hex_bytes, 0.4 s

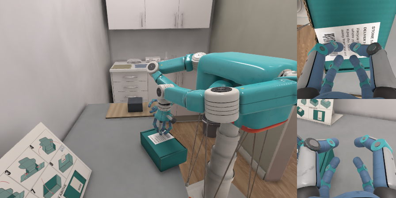R 17 418 809, -85 21 -49, -20 72 67, 40, tips 0 -26 123, 26 0 123, 0 27 123, -27 0 124. L 61 469 671, -7 100 -3, -35 -5 -94, 21, tips 0 17 123, 16 0 123, 0 -17 123, -17 0 123. Base. Camera 1374, -1 40 92, 100 1 0

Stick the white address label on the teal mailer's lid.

800800800800800800AF6800800800800800800800800800800800800BDE6028357787907A6D55800800800800800800800800800800800800800800800
